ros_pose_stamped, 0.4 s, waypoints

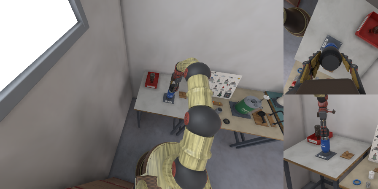R 738 -131 992, -1 0 -100, 94 33 -1, 72. Camera 52 190 1903, 55 0 -83, 0 -100 0
pose: {position: {x: 0.7383, y: -0.1311, z: 0.9916}, orientation: {x: -0.579, y: -0.816, z: 0.005, w: 0.004}}
gripper: {position: 0.0721}

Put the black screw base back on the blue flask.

pose: {position: {x: 0.7398, y: -0.1311, z: 0.9592}, orientation: {x: -0.579, y: -0.816, z: 0.003, w: 0.003}}
gripper: {position: 0.0601}
